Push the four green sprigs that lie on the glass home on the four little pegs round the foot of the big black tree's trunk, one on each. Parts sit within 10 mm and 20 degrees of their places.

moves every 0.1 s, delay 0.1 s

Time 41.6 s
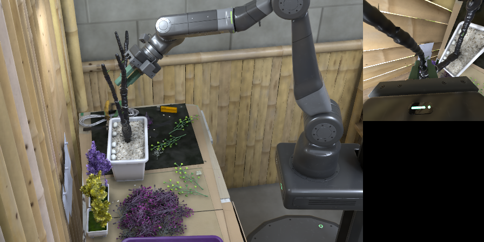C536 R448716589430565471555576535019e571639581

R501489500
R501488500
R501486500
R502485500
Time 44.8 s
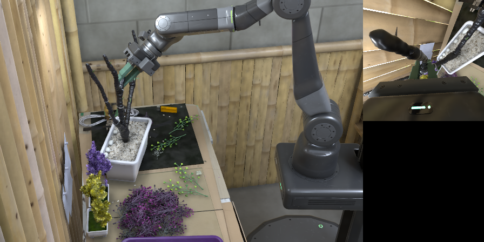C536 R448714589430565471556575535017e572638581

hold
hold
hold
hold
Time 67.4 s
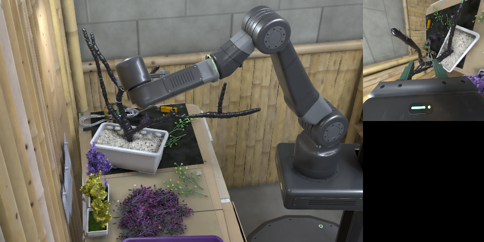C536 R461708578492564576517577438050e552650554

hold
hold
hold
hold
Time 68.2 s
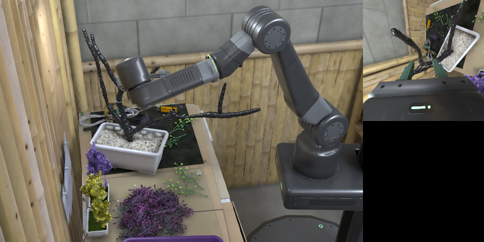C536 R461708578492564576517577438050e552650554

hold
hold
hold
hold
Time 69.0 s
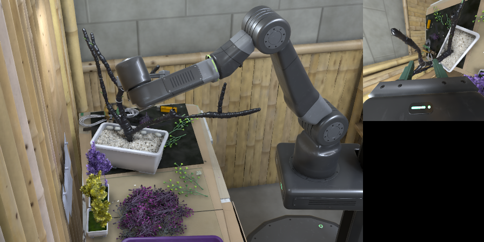C536 R461708578492564576517577438050e552650554

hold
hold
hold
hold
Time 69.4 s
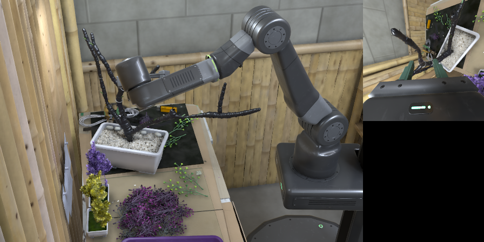C536 R461708578492564576517577438050e552650554

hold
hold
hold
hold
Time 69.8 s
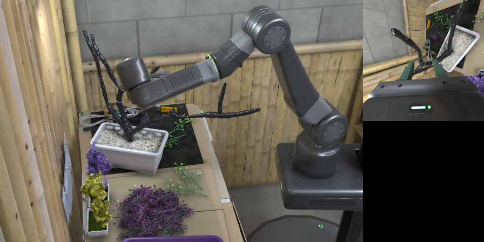C536 R461708578492564576517577438050e552650554

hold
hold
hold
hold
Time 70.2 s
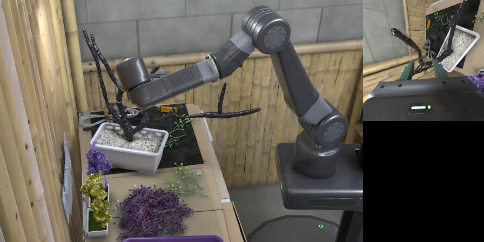C536 R461708578492564576517577438050e552650554

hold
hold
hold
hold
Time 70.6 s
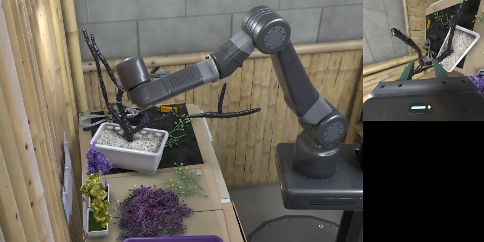C536 R461708578492564576517577438050e552650554

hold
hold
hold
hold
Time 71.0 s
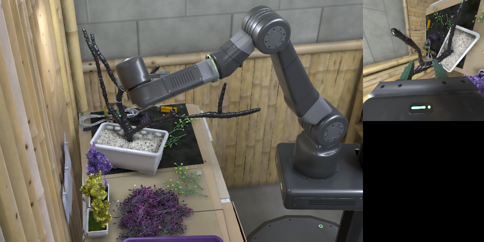C536 R461708578492564576517577438050e552650554

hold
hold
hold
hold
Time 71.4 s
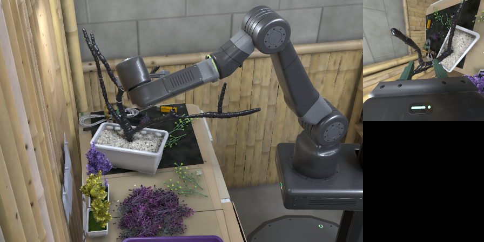C536 R461708578492564576517577438050e552650554

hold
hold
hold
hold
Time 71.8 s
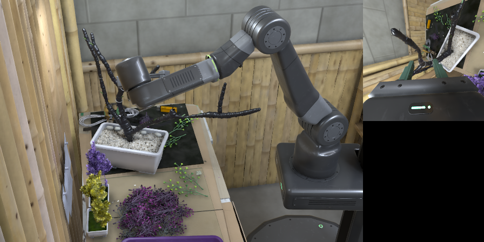C536 R461708578492564576517577438050e552650554

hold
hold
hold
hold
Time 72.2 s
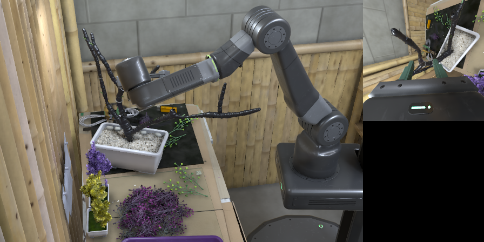C536 R461708578492564576517577438050e552650554

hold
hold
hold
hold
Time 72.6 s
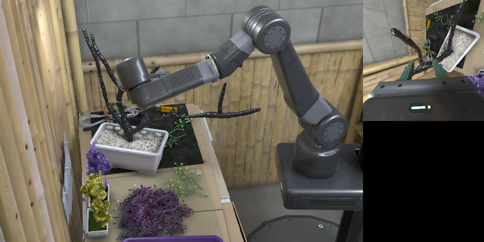C536 R461708578492564576517577438050e552650554

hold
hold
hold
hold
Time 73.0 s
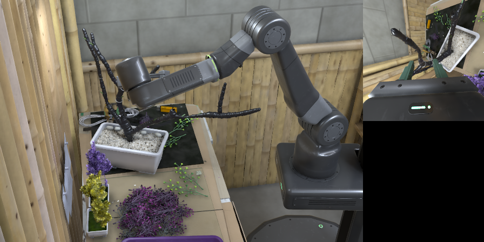C536 R461708578492564576517577438050e552650554

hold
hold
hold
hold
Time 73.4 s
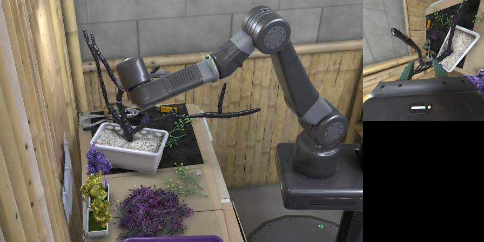C536 R461708578492564576517577438050e552650554

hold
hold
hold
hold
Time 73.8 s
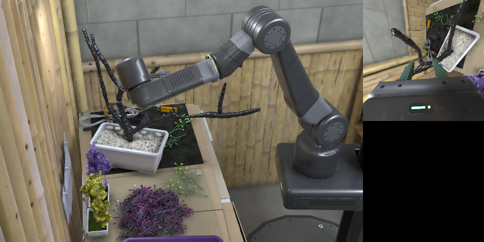C536 R461708578492564576517577438050e552650554

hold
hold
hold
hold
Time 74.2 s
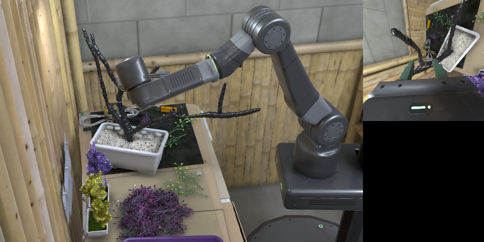C536 R461708578492564576517577438050e552650554

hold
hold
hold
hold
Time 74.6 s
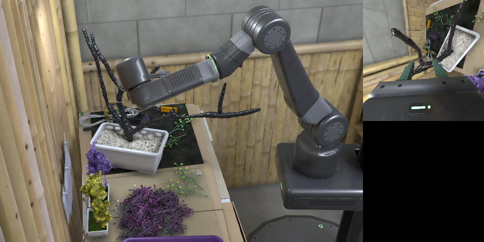C536 R461708578492564576517577438050e552650554

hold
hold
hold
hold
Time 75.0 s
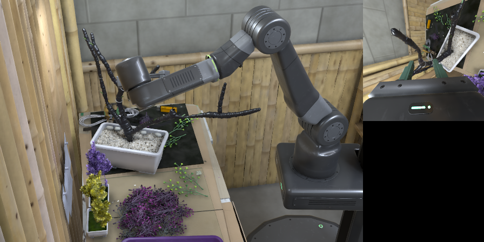C536 R461708578492564576517577438050e552650554

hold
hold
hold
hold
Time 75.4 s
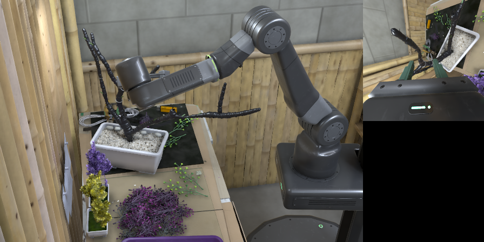C536 R461708578492564576517577438050e552650554

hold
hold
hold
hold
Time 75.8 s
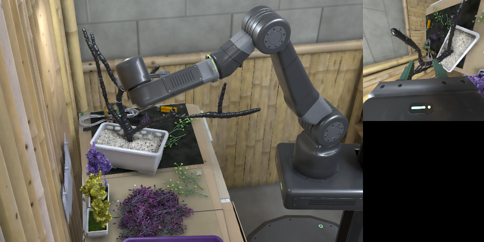C536 R461708578492564576517577438050e552650554

R501498499500500500482
R502490493499501501500
R502482489498504502500
R501481501494510506500
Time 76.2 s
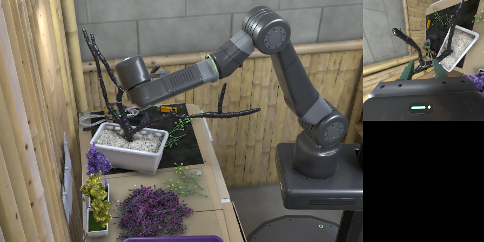C536 R461706577492564576516576437050e552650554

R499486518490516509500
R499489531488521511500
R501493534487523512500
R503498533486524512500
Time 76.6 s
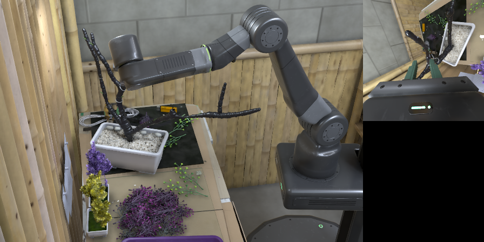C536 R460700582500573568492568427032e550651558

R506503531485524511500
R508511529484524509500
R510517526484524507500
R511523523483524506500
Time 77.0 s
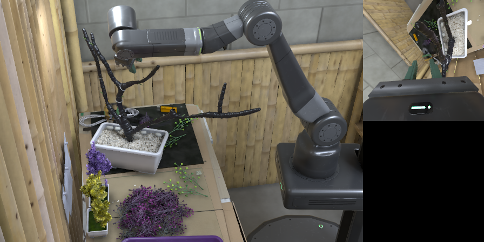C536 R462702596508587548454546424032e549650567

R513526521482523505500
R514529519482523505500
R514532516482523504500
R514533514482523504500
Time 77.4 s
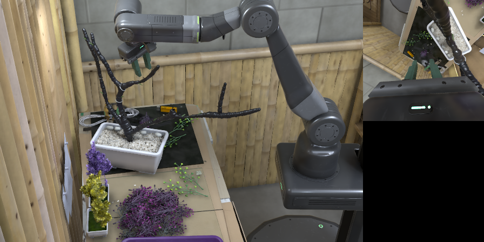C536 R467714605513597519426522437032e550649577

R514534513482523504500
R514534512481523504500
R513535512481523504500
R513535512482524504500
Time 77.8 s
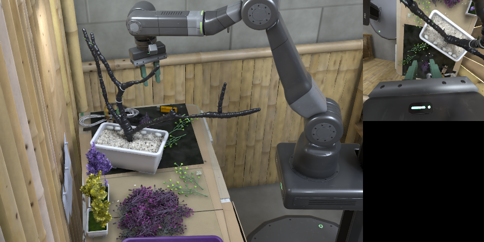C536 R473729611508599487407503464032e552648586

R513534512483524504500
R512533511483524504500
R511533511483524504500
R511533512483524504500
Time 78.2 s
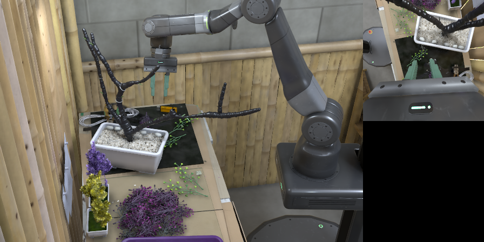C536 R478745617492592460400492501032e554649596

R511533512484524505500
R511533512485525504500
R511532513485525504500
R511531513486525504500
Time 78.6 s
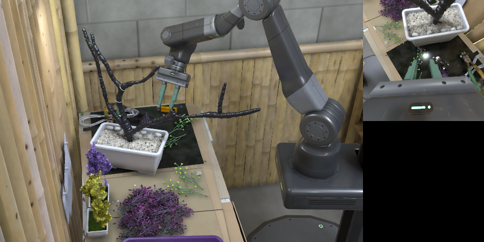C536 R482760622469578446409491540032e555652607

R510531513487524503500
R508532510490520502500
R506533507494514501500
R504529503497507500500
